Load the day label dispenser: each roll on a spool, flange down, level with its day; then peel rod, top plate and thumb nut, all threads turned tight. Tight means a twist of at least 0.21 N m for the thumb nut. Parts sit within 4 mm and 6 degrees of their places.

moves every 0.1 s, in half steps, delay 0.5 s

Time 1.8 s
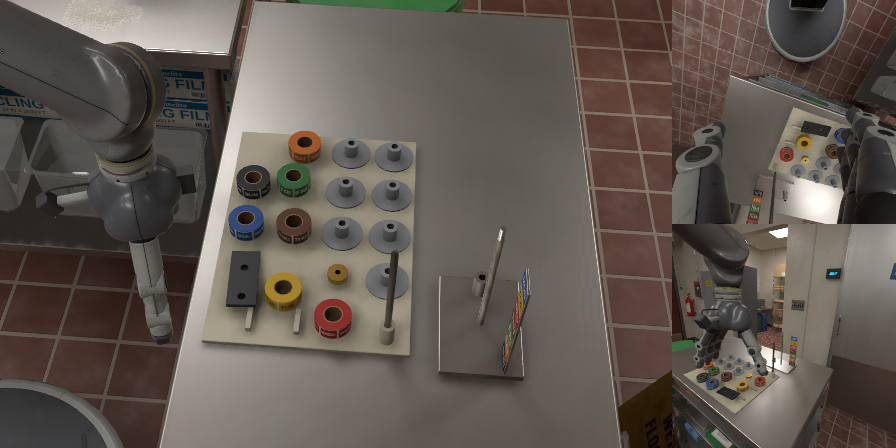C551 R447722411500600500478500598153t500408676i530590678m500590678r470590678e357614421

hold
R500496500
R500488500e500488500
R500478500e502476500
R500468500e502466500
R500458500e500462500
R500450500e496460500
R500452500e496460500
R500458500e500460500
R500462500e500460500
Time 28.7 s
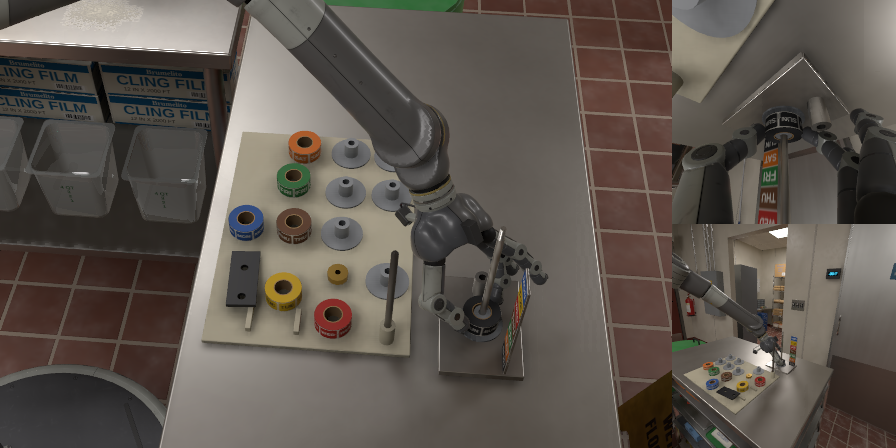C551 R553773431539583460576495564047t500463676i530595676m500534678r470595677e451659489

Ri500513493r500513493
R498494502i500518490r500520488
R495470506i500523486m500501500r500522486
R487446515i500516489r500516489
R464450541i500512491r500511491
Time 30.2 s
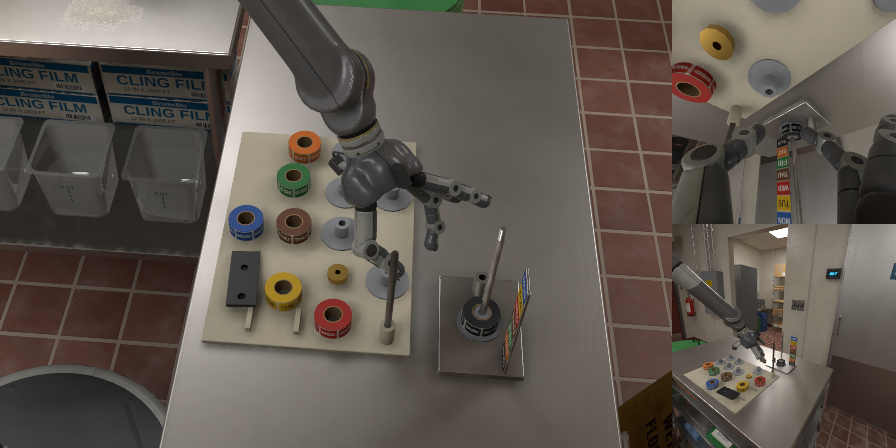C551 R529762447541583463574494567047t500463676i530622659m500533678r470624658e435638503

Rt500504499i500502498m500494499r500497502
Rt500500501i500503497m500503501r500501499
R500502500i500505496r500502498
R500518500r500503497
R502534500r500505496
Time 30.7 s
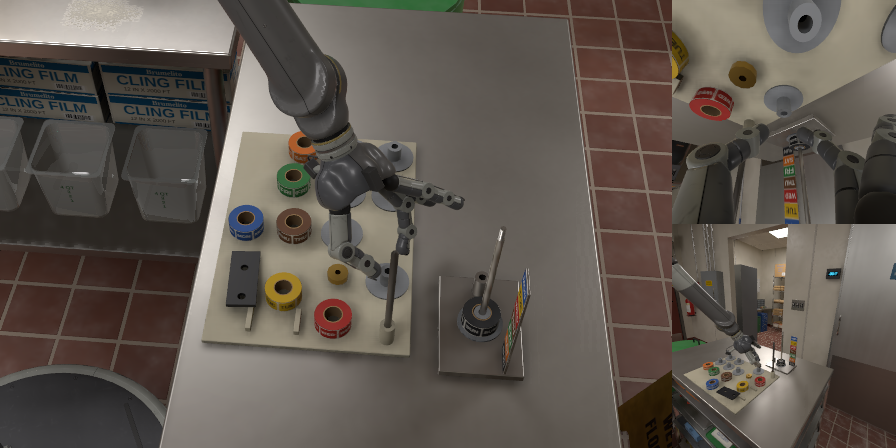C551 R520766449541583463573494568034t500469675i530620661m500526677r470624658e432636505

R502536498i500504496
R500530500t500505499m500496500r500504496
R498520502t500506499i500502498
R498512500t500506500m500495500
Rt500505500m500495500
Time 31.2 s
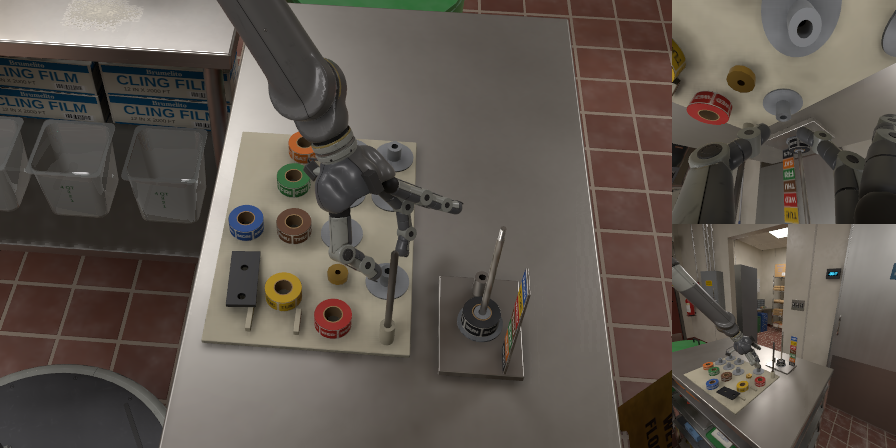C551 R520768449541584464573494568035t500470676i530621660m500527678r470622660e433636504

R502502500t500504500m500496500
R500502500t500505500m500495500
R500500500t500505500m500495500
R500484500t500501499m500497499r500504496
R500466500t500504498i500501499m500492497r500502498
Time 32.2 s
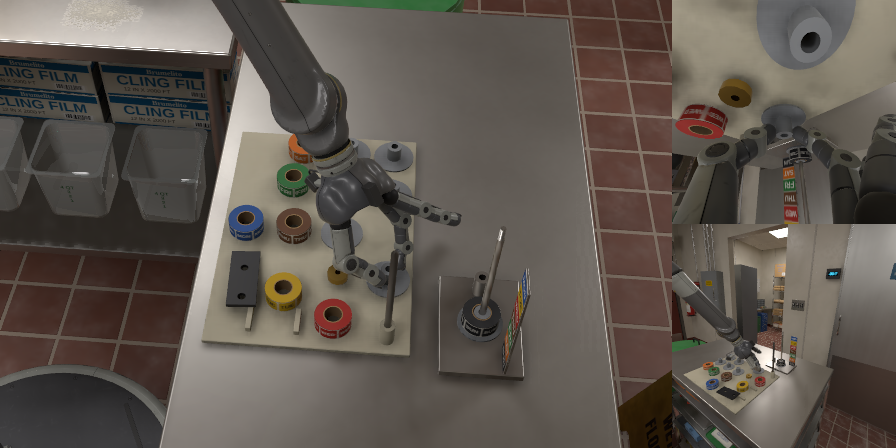C551 R521774449541584464573494568020t500478676i530621660m500521679r470620661e435641503

Ri500495503r500497502
Ri500493504r500498501
Ri500493504r500495503
R500496498i500494503r500495503
R509474493i500495503r500495503
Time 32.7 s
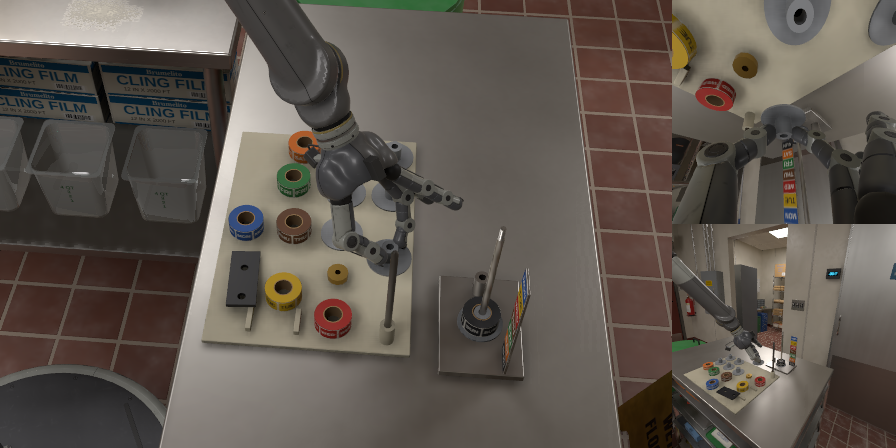C551 R521760449540584464573494568018t500478675i530611668m500519678r470612668e431631503

R517448490i500495502r500496502e490478499
R526428484e488470495
R530416483
R532412481i500497501r500497501
R532412481
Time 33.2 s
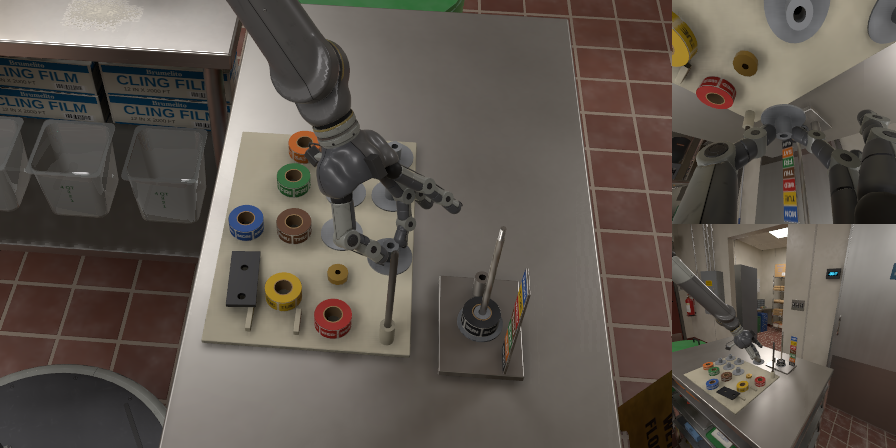C551 R521760449540584463573494568018t500478675i530603673m500519678r470605672e431631504

R534412479r500496502
R536414479r500496502
R545422474
R553434467498500500500
R564452462e535510473
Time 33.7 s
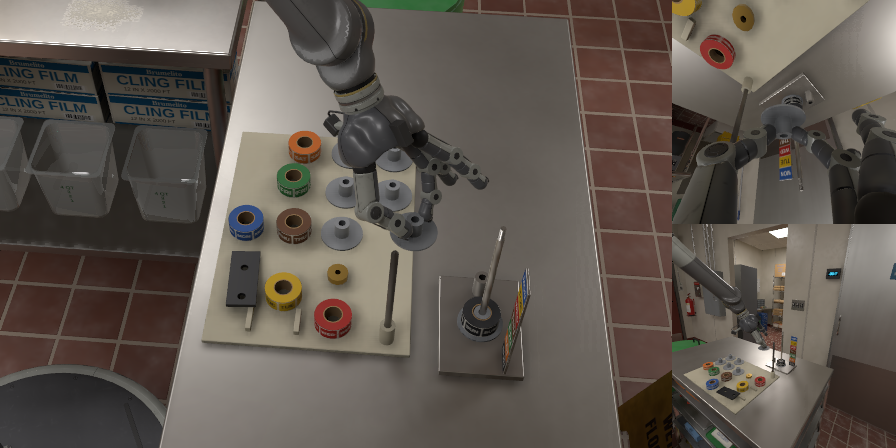C551 R528740445540584464573494568018t500478675i530597675m500519678r470601674e428621501

R568470460
R560488465
R543504474
R523514486
R508518497
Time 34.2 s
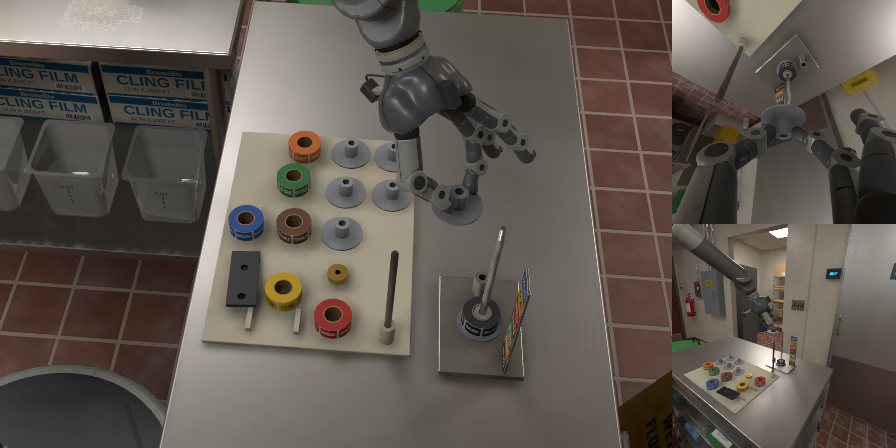C551 R541716437540584463573495568018t500478675i530595676m500519678r470596676e430614494

R500512500
hold
hold
hold
R502504500
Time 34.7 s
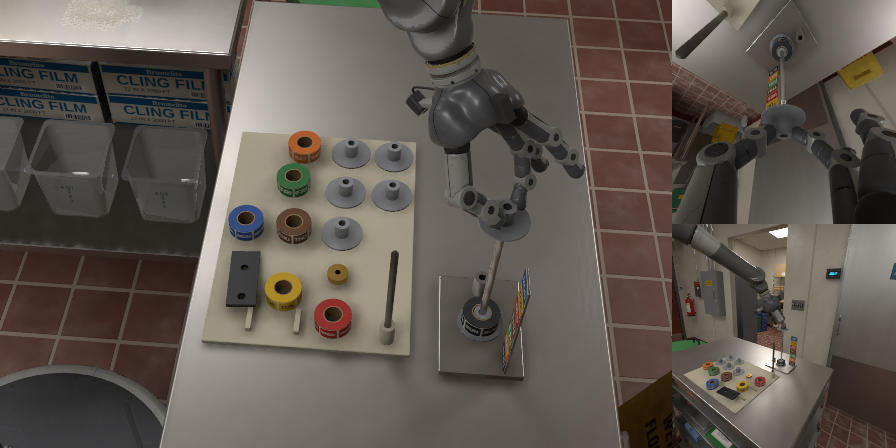C551 R554716430540584463573495568018t500478675i530595676m500519678r470596676e440619487

R502508500502500498500
R500512500
R498516500500500500500
R500528500
R502544500
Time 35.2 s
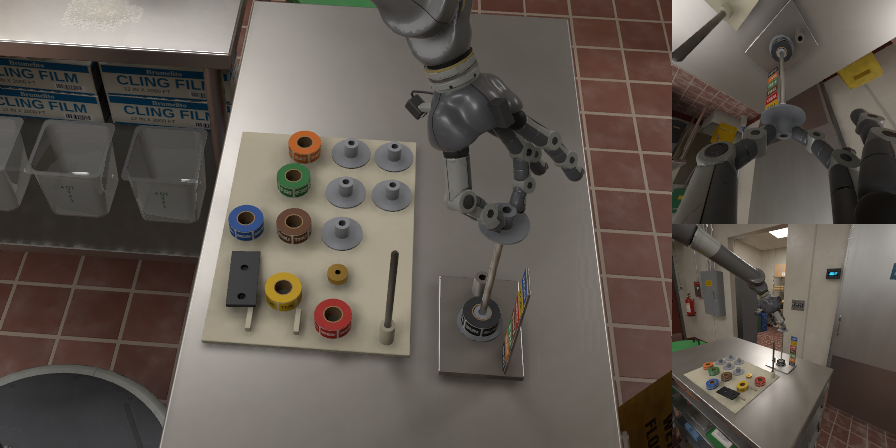C551 R554717430540584463573495568018t500478675i530595676m500519678r470595676e440620487

R500566500
R500584500e520550504
R498598500e522558504
R500602500
R500604500
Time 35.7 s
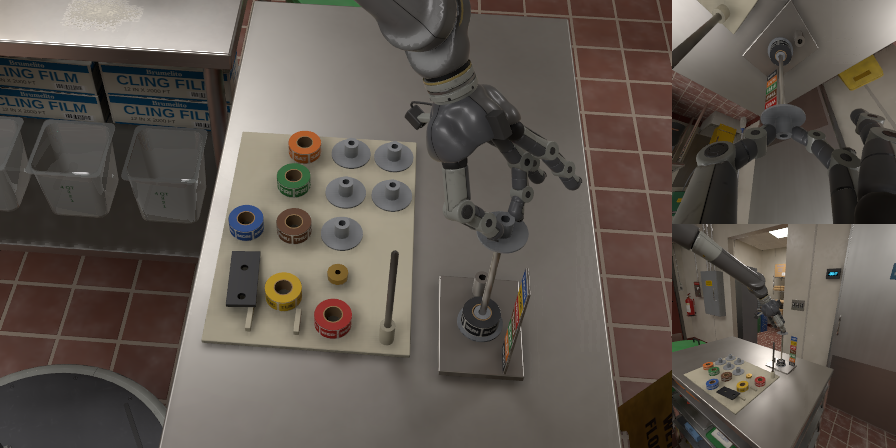C551 R554722430541584464573494568018t500478675i530595676m500519678r470595676e442622487

R498600500
R500580502
R500560502
R500538500
R500522500t500506498m500491497r500499500
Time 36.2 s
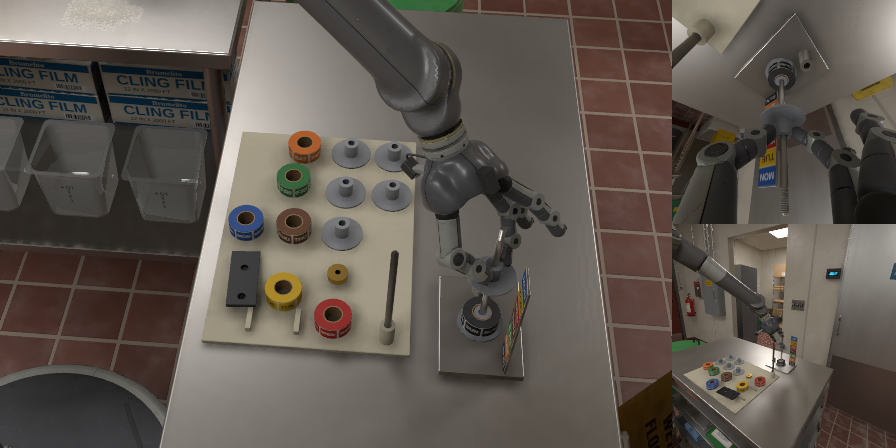C551 R554748430540584463574494567018t500478675i530595676m500519678r470595676e447636487

Rt500502499m500497499r500499500
Rt500499500m500501500r500501500
Rt500498500m500502500r500501500
Rt500497500m500503500
Rt500496500m500504500
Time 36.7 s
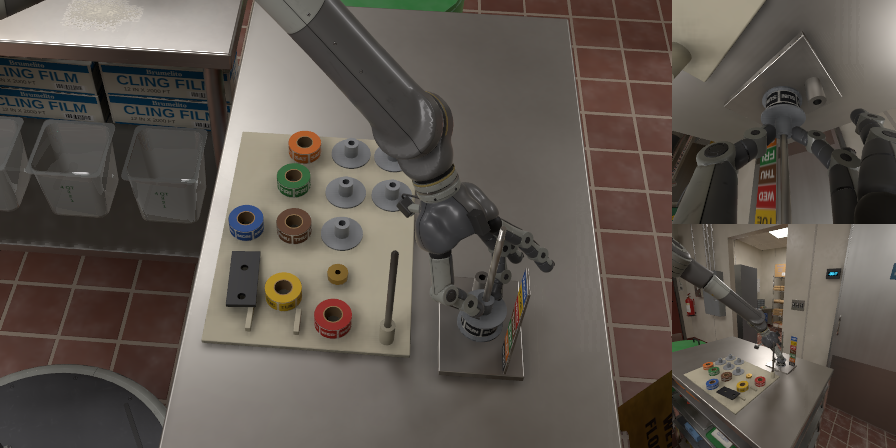C551 R554766430541584463574494568018t500478675i530595676m500519678r470595676e452649486

Rt500495500i500514493m500504500r500514492
Rt500497500i500520489m500504500r500521488
R496498504t500498500i500520488r500520487
R482490520i500515489r500514490
R466482543i500511491r500510492
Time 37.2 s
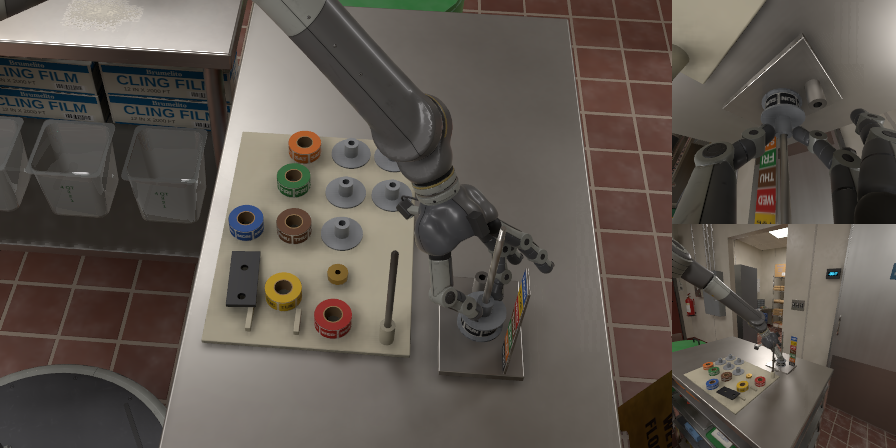C551 R554766430541584464573494568024t500475676i530595676m500522678r470596676e452650485

R450482564r500507494e454480560
R441488575t500495500i500505496m500504500r500505496
R438496579t500487500m500513500
R440496579500504502500t500484500m500515500
R440498579m500512500
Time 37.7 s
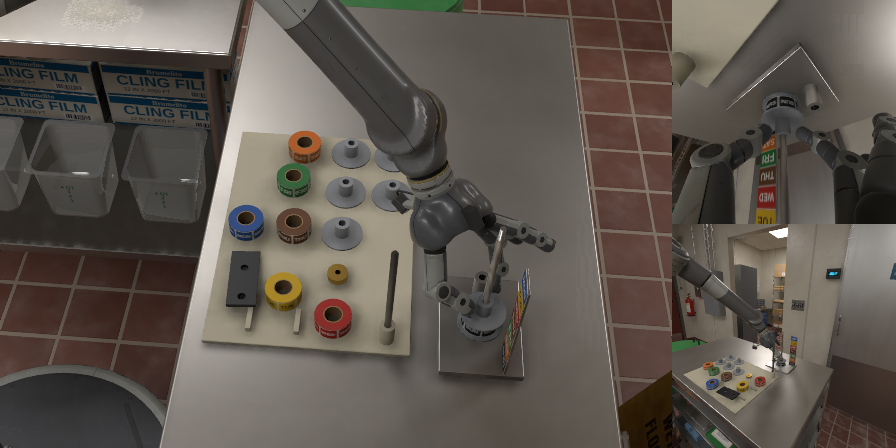C551 R552765432541584464573494568032t500472676i530616664m500526678r470617664e451648487

R442498579498502502500t500493500
R442500579e424518563
R440500579498502500500e420516559
R440498581e423516551
R442498581500502502500
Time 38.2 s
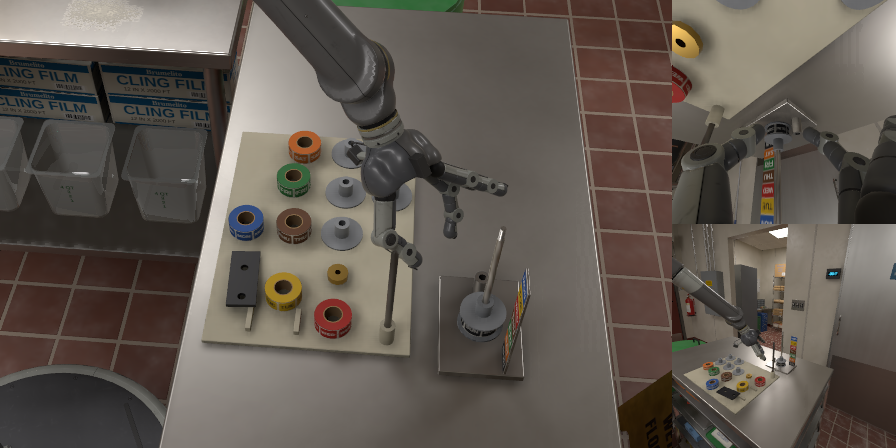C551 R534762454540584464574493567055t500460676i530625657m500538678r470625657e435643504

R442500581500504502500
R442498579
R440498579
R440498579500502502500e423522527
R442500579e425528523
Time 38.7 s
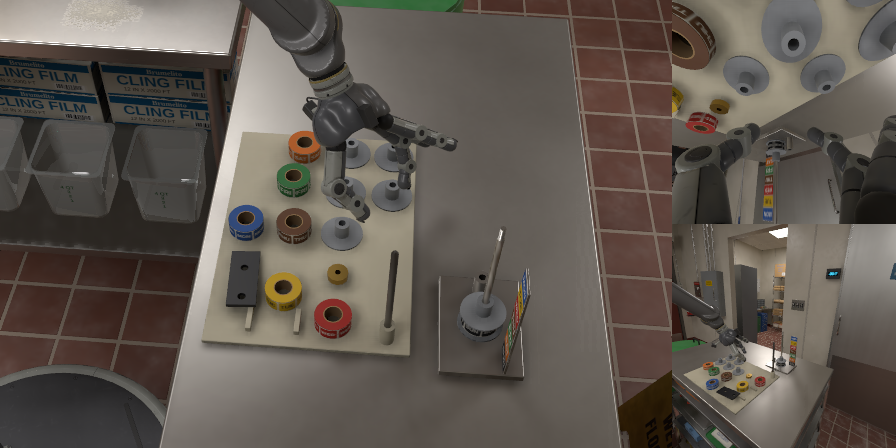C551 R517762476540584463575494566063t500456676i530625657m500542678r470625657e414645519

R444504581498502500500e436520516
R449514571e449520511
R456522558e459526508
R470524539e473526506
R484518525e488518503
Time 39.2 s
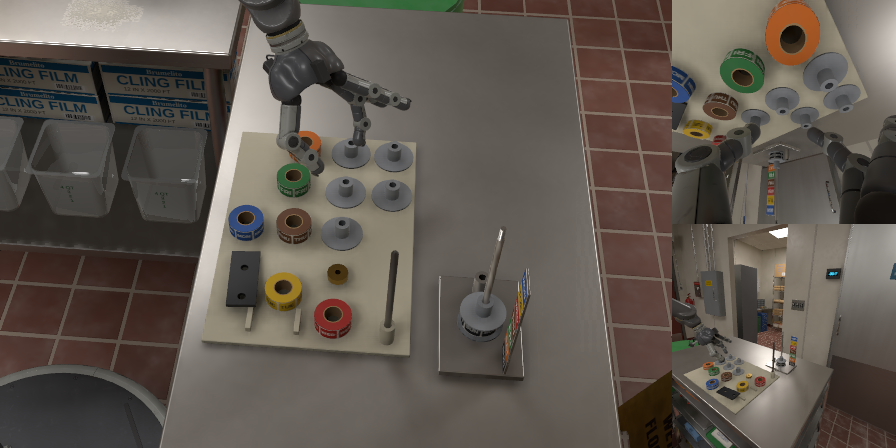C551 R500761499539584462576494564063t500456676i530625657m500542678r470625657e393649528

R493510509e496510502
hold
hold
hold
R502516500502502502500
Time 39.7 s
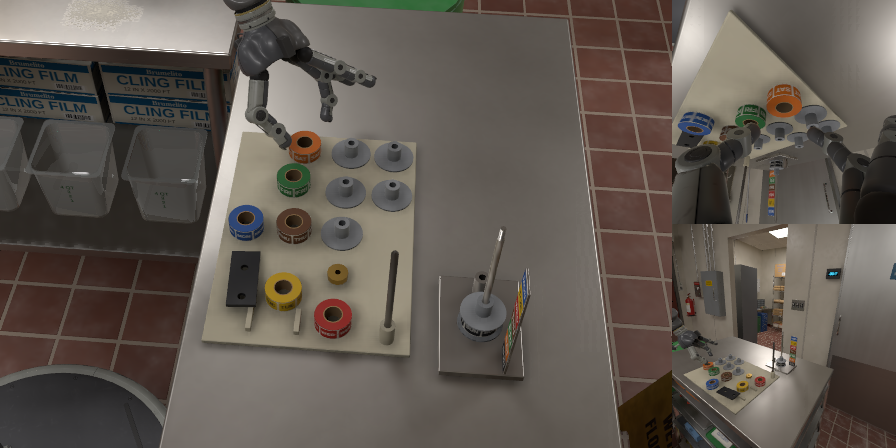C551 R488766514539583460577495564063t500456676i530625657m500542678r470625657e378656531

R502532500
R502536500
R500532500t500504500m500496500
R498520498t500505500m500495500
R500510500t500505500
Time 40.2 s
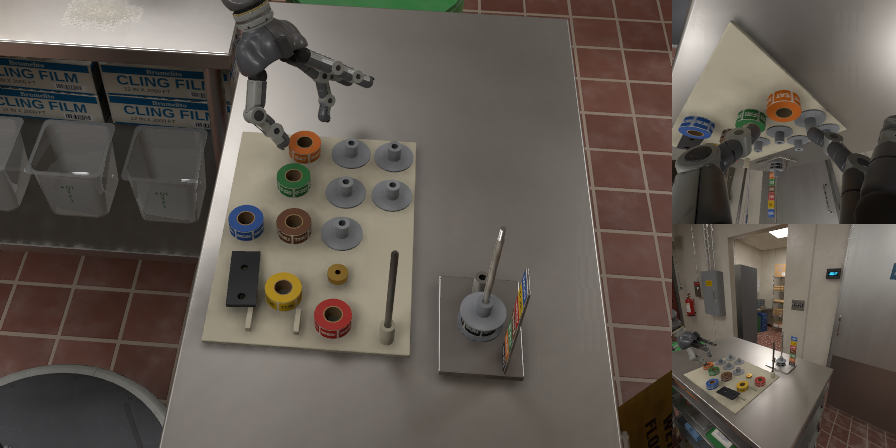C551 R488767515539583461577495564063t500456676i530625657m500542678r470625657e378657531

R500506500t500505500m500495500
Rt500505500m500495500
R500502500t500505500m500495500
R500500500t500501500m500499500
R500484500t500503499i500499501m500495499r500499501
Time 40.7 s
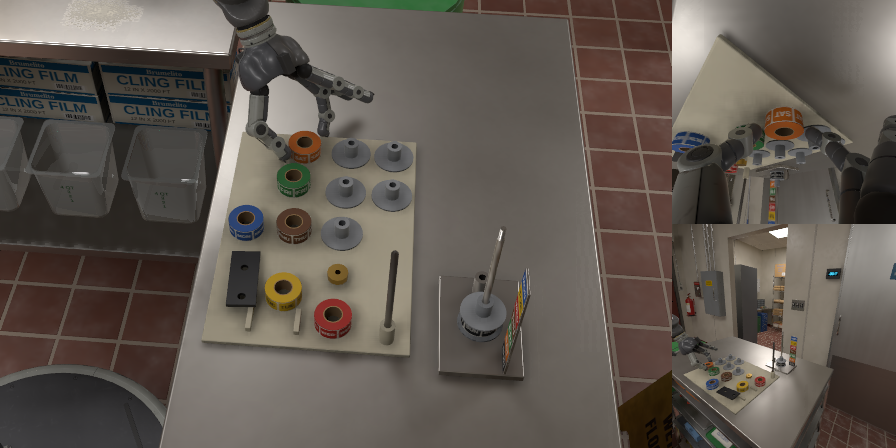C551 R488775515537584461577495563059t500458676i530625657m500540678r470625657e380662531

R500466500t500506498i500495504m500489497r500495504
R500448500t500509498i500491507m500486497r500492507e486468501
R500440498m500487497r500492506
R500448500t500509498i500492506m500487497r500492506
R500464500500500500500i500492506r500492506
R500482500i500492505r500492505
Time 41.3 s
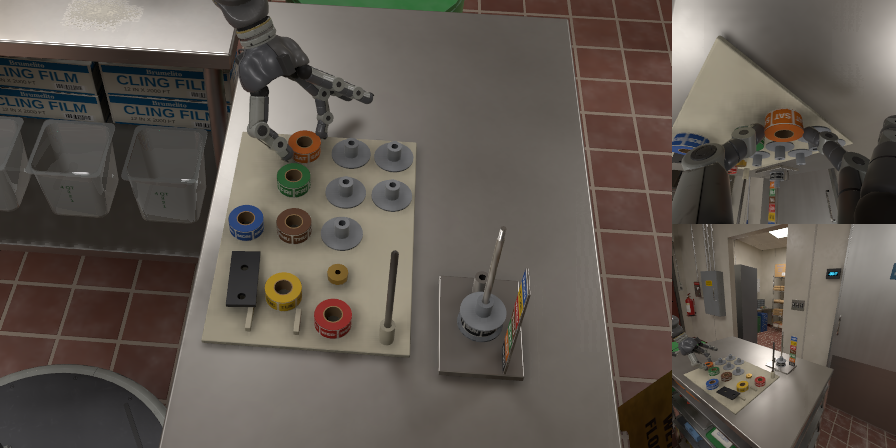C551 R488774515537584461577495563051t500462676i530625657m500536678r470625657e380662531

R500494498i500492505r500492505
Ri500492505m500487497r500492505
Ri500492505r500492505
R502498496i500492505r500492504
R518484478
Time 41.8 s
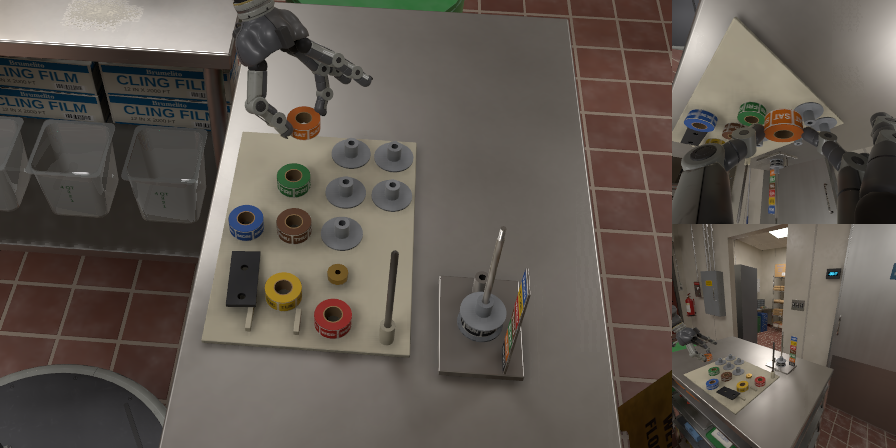C551 R488761515538584461577495563048t500463676i530613666m500534678r470613666e378652531

R535470453
R548458434i500499500r500496501
R555452425e548458484
R556450423e552460481
R558450423i500498501r500499501e556458477
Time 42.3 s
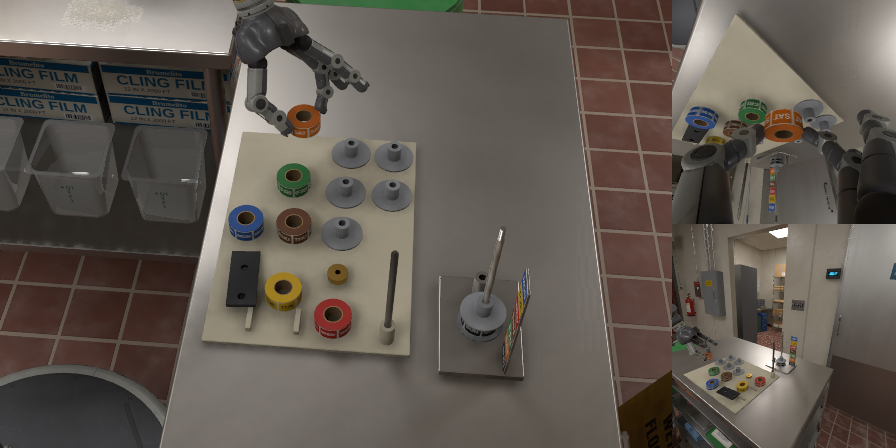C551 R488760515538584461577495563048t500463676i530601674m500534678r470601674e378652531

R558448423e557458473
R558450421e557458469
R558450423e557462467
R557448425e556466465
R556450423e554468463
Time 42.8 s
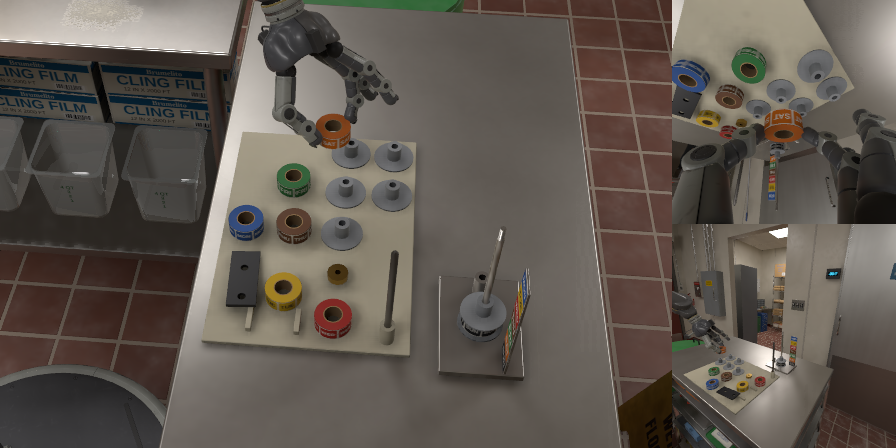C551 R500750500538584461577495564048t500463676i530598675m500534678r470595676e390641527

R556450423e556470459
R556450423e554472457
R558448423e553474455
R558450423e553478453
R558454423e555482449
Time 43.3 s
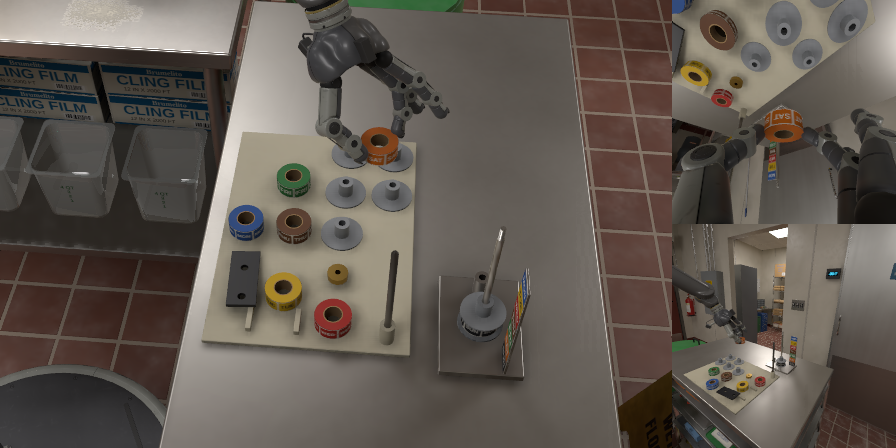C551 R518735476537584461577495563048t500463676i530596676m500534678r470594677e406630519

R560462419500500500500e557488445
R560470417e558496443
R558480421e555502445
R551490430e549508450
R535506453
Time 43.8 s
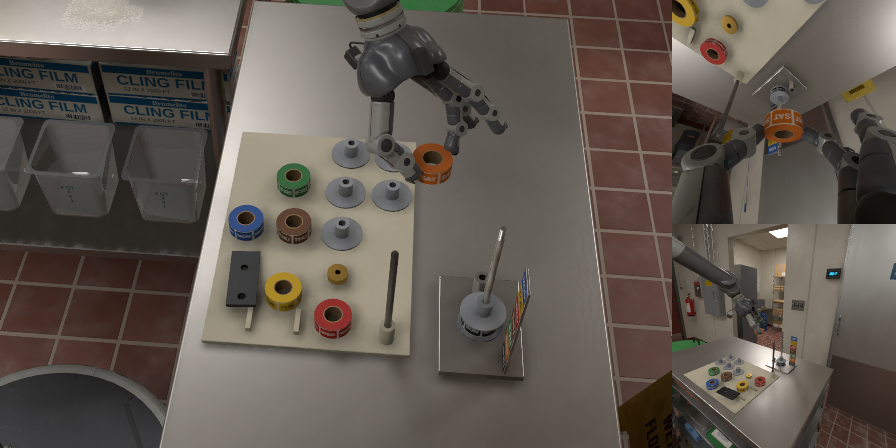C551 R534721455537584461577495563048t500463676i530596676m500534678r470594677e422622506

R518522476
R509532491
R502544500498498498500
R498570502494500495500
R496592504491500491500
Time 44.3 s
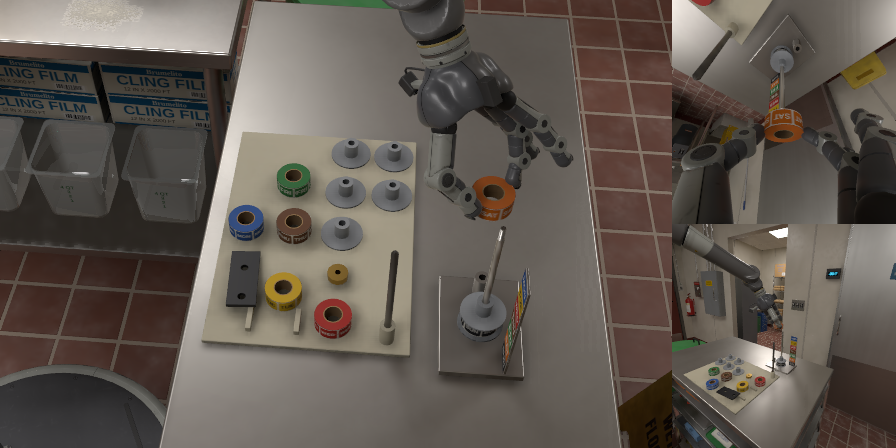C551 R550714435537584461577496563048t500463676i530596676m500534678r470594677e438622491

R495606506491500491500
R495606506491500491500e505586531
R496600504491498491500e501592530
R498590504491498493500e498582522
R498566504492500495500e499560512
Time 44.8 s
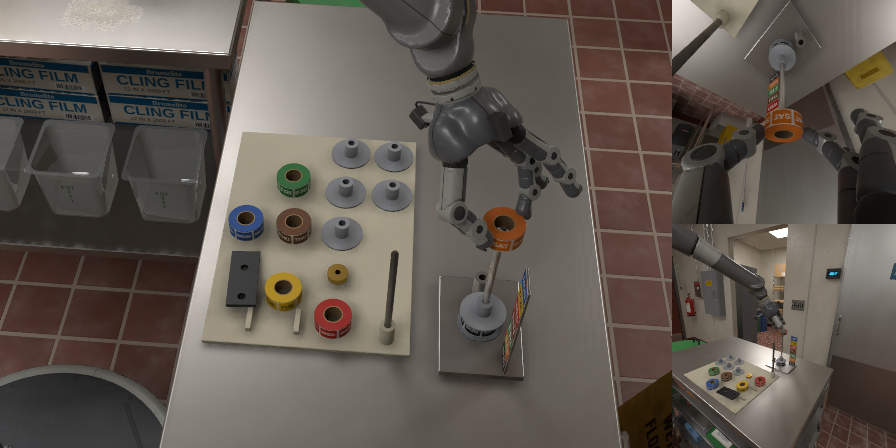C551 R554723430538584460577495564048t500463676i530596676m500534678r470594677e442629490

R498540504496500496500e497542510
R498518502
hold
hold
R500504498
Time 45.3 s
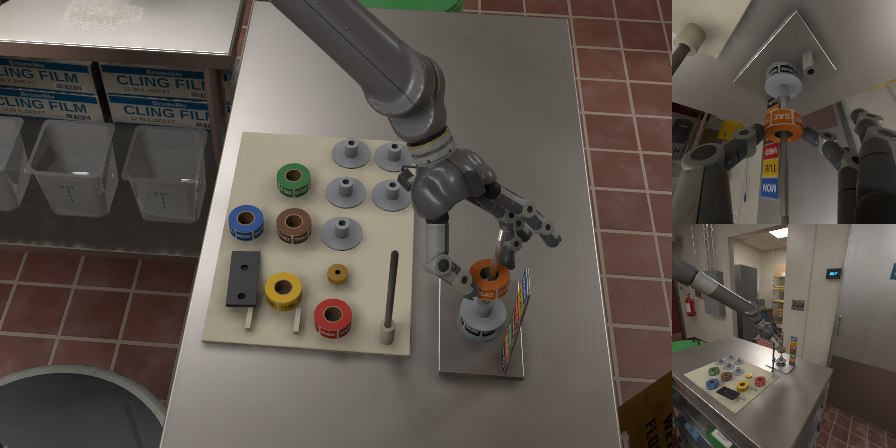C551 R553753431544576453577496564048t500463676i530596676m500534678r470594677e443652497

R500508500
R498508500
R500504500
R500504498502500502500
R502502496
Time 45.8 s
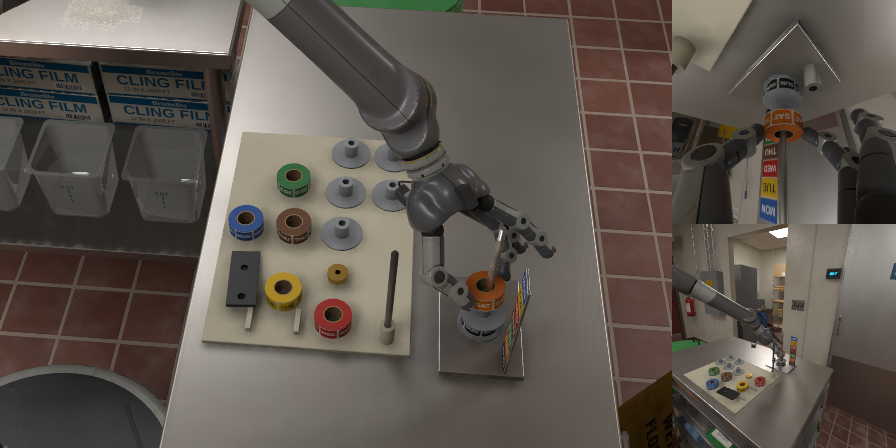C551 R553759432545575451577495564048t500463676i530596676m500534678r470594677e443657499

R505502494506500505500
R504504496511500509500
R502506496513500511500
R502508496513498509500
R502510498509498507500
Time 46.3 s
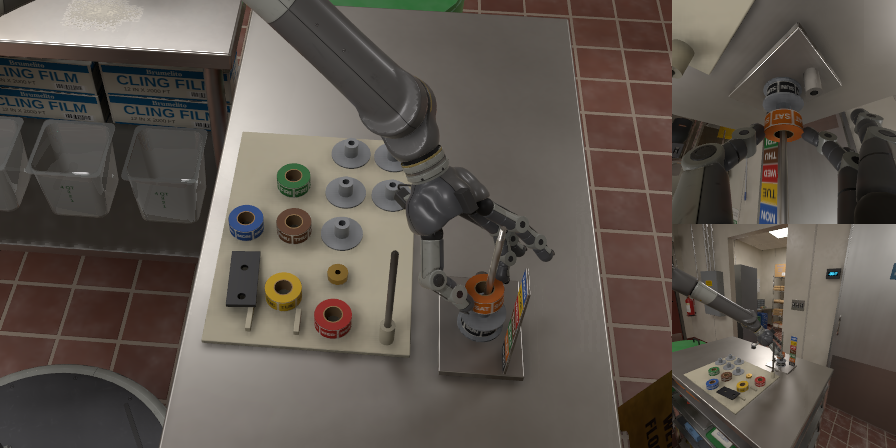C551 R553761431545575452577495564048t500463676i530596676m500534678r470594677e443658498

R502508498506500505500
R500510500504500502500
R500510500
R500510500502500500500
R500512500
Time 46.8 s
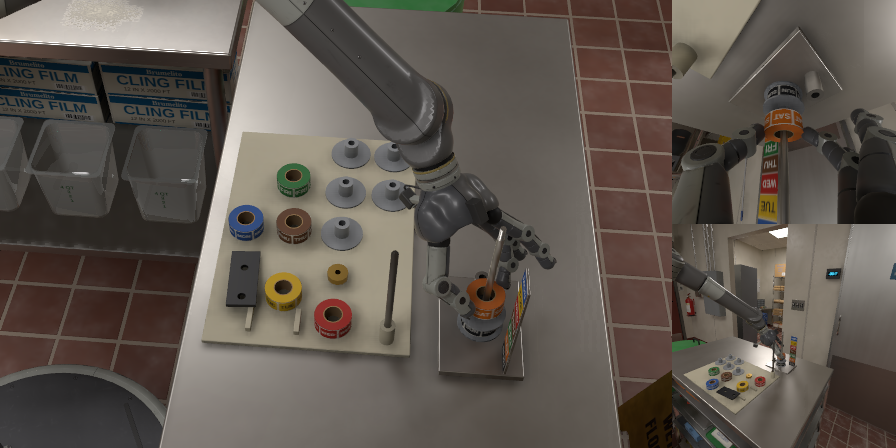C551 R553762430539582459577496564048t500463676i530596676m500534678r470594677e449652490

R500508500t500505499m500493499
Rt500501500m500499500
R498496500t500498500m500501500
Rt500497500m500502500
Rt500496500m500503500
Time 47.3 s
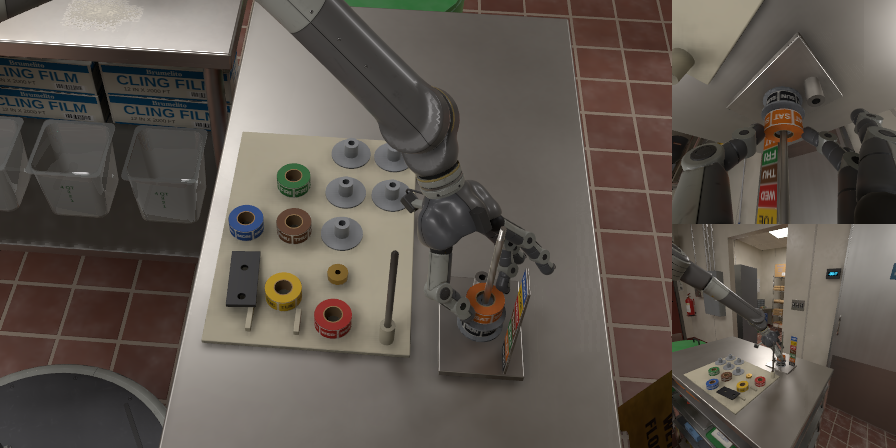C551 R554765430537585462577495564048t500463676i530596676m500534678r470594677e451652487

Rt500495500i500508496m500505500r500509496
Rt500496500i500517490r500517491
Rt500498500i500517490r500521487
R491494511t500499500i500516489r500520486
R475486534i500514489r500514489
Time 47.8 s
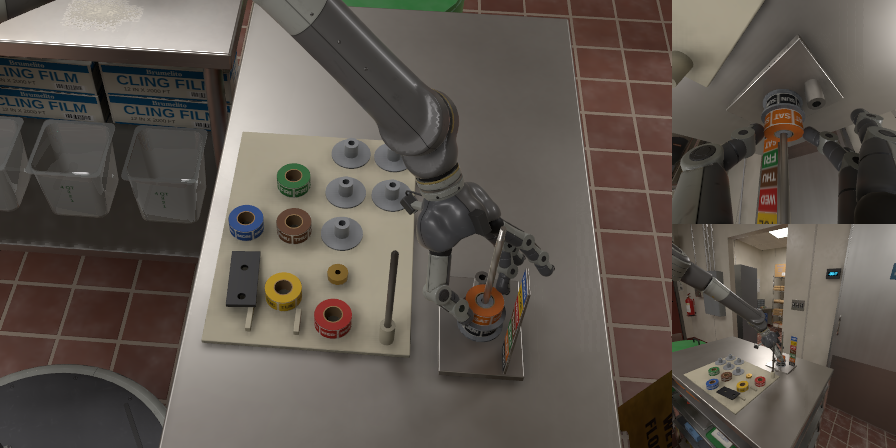C551 R554766430537585462577495564051t500462676i530596676m500536678r470594677e451652487

R460482559i500511491r500509493
R454486578498498500500r500505496e450486564
R457490590498494500500t500508500i500504497m500492500e446488563
R465494595500488500500t500512500m500488500r500501499e449490555
R469496595500484500500t500512500e451490548
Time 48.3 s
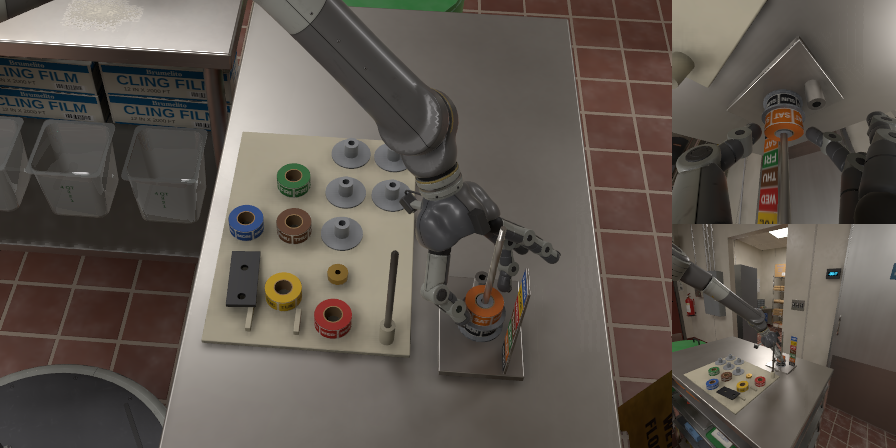C551 R553766431537585462577495564060t500457676i530613666m500541678r470615665e451652488

R473498596500484500500t500503499i500499501m500496499r500499501
R475498598500484500500t500502500m500498500r500500499
R475496598500484500500t500502500m500497500r500499500
R475496598500484500500t500506499i500497502m500492498r500497503
R475498596500486500500t500501500i500500499m500499500r500501499
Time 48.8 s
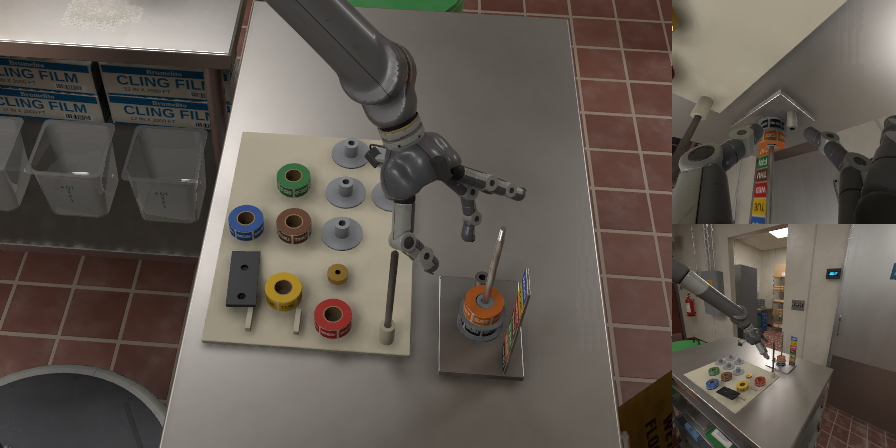C551 R541762453540584464573495568050t500462676i530625656m500535678r470625657e438646503

R475498596500484500500t500504499i500499500m500495499r500499502
R475498598500484500500t500499501i500503498m500503502r500501499e451506531
R475504592500486498500m500502501r500503497e453518532
R478518582500490498500t500499501
R484524563500494500500r500501499
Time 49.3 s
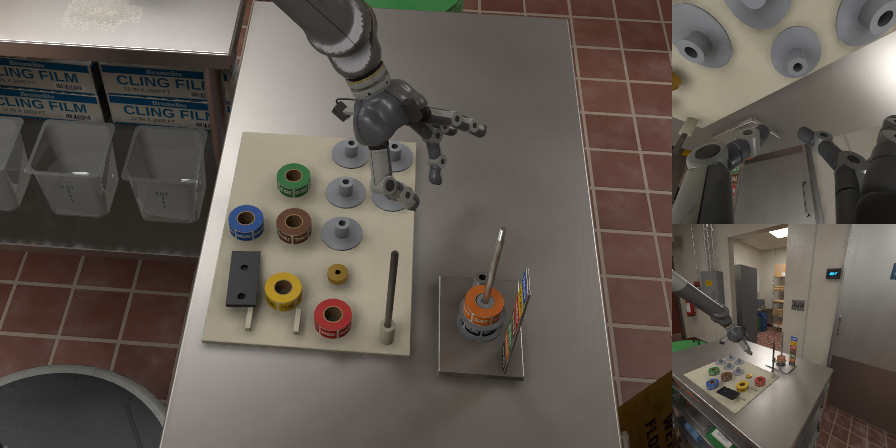C551 R534761478545584470562494578037t500468676i530624657m500528678r470623658e424643513

R490522537m500501500
R496514520
R499506508
hold
hold
